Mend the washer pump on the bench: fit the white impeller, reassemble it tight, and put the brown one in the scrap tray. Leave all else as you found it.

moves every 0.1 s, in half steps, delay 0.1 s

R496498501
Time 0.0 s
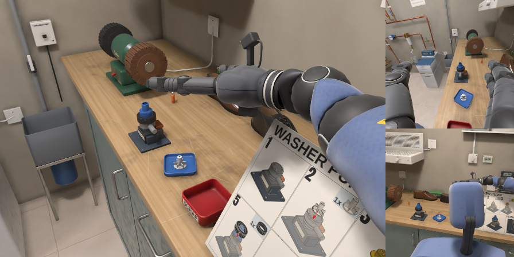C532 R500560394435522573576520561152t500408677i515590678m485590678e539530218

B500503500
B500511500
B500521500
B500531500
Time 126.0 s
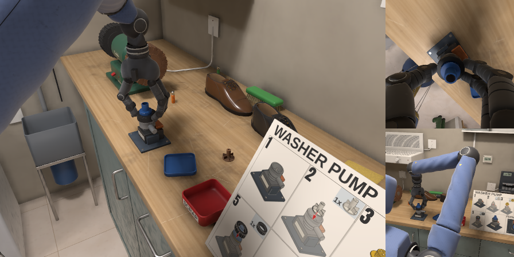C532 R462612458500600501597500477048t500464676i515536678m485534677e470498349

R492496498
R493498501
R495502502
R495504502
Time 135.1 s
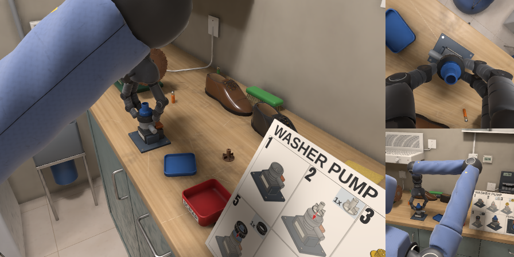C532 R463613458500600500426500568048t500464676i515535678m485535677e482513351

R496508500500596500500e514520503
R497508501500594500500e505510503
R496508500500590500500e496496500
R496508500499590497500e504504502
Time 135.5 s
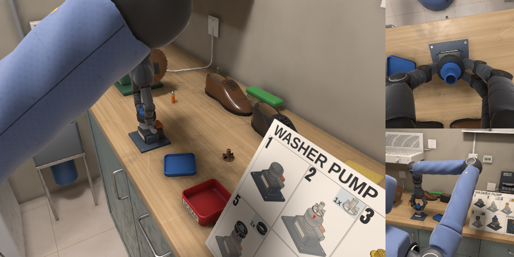C532 R463613458500600500487500599048t500464676i515535678m485534677e482513351

R497508501500594500500e515520505
R497508501500594500500e514520503
R497508501500584500500e491490500
R497508501500566500500e471464499
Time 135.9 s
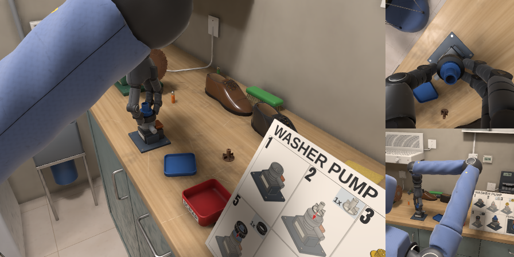C532 R463613458500600500552500585048t500464676i515535678m485534677e482513351

R497506501500538500500e480474499
hold
hold
R497498501
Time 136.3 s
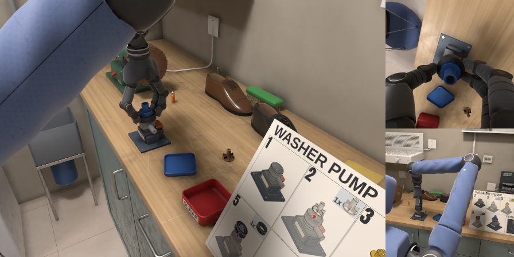C532 R463613458500600500571500571048t500464676i515535678m485534677e479509350

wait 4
R497498501
hold
hold
hold
R497504501t500515496i500489498m500489498e496496503
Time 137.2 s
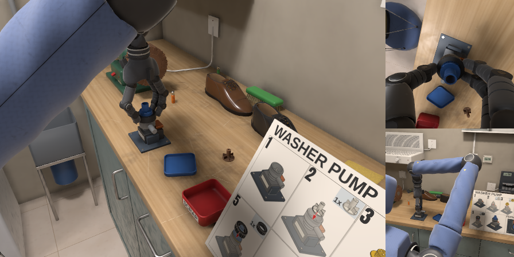C532 R463613458500600500570500571048t500464676i515535678m485534677e479509350

R497508501498498499500t500503500i500497500m500497500e489490504
R497508501498496499500t500499500i500501500m500501500e487486504
R497508501500492500500t500498500i500502500m500502500e487488503
R498506499500484500500t500497500i500504500m500504500e493490501
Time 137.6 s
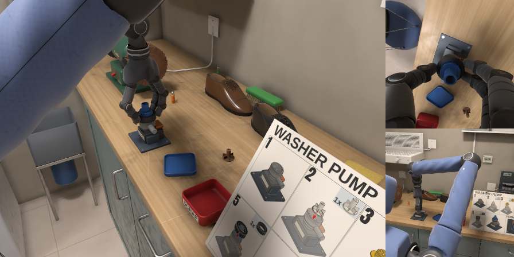C532 R463614458500600500569500572052t500462676i515537678m485536677e476505350

R498502499500470500500t500495500i500506500m500505500
R497498501500440500500t500495500m500506500
R497498501500416500500m500504500e481480502
R497496501500408500500i500501500
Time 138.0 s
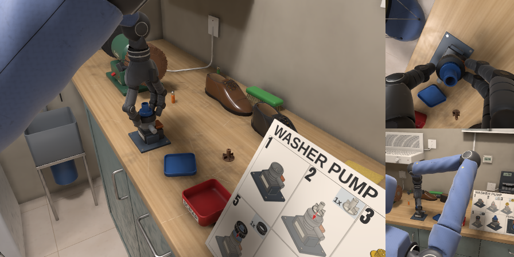C532 R463615458500600500541500591062t500457676i515542678m485541677e473502350

R497496501500412500500m500501501e490490502
R500498500500412500500
R502498501500406500500
R499498502500402500500e476478504
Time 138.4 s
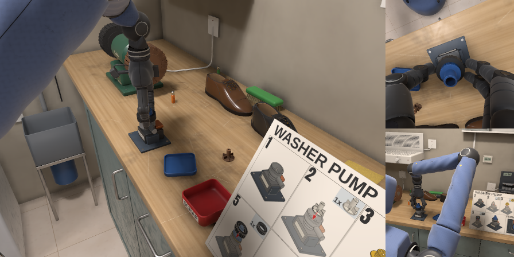C532 R463614458500600500474500596064t500456676i515542678m485543678e470499350

R496498503500402500500
R496498503500404500500e470474505
R497498501500402500500
R499498502501402498500
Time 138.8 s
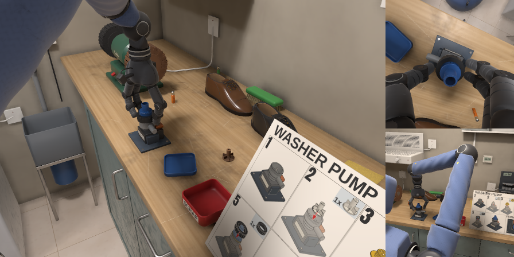C532 R463615458500600500416500554064t500456676i515542678m485543678e463492351

R497498501500400500500e470476507
R496498503500398500500
R496496503500398500500e462474508
R497498501500398500500
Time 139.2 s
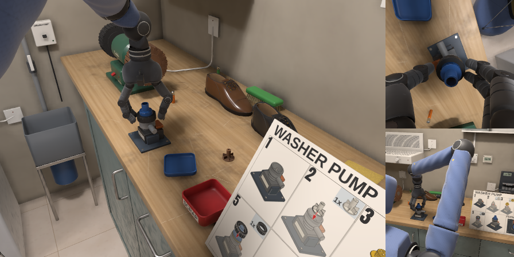C532 R463615458500600500402500480064t500456676i515542678m485543678e456487352

R495498502500396500500e462474510
R496498503500396500500
R496498503500398500500e461476512
R496498500502398501500
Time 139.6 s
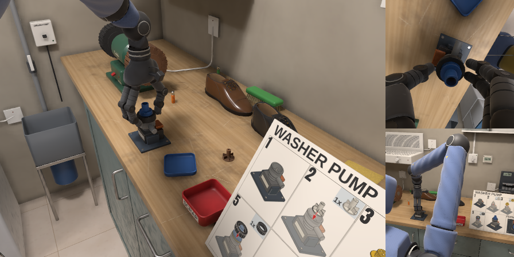C532 R463615459500600499445499417064t500456676i515542678m485543678e446481355

R496496500502398501500
R497496501500398500500e457478514
R496498500500398500500
R496498500500398500500e454482515
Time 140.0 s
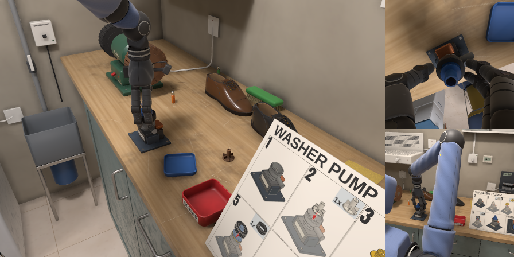C532 R463614458500600500519499402064t500456676i515542678m485543678e437476357

R496498498500396500500
R496498498500396500500
R498498499502398501500e457486519
R498498499502400501500
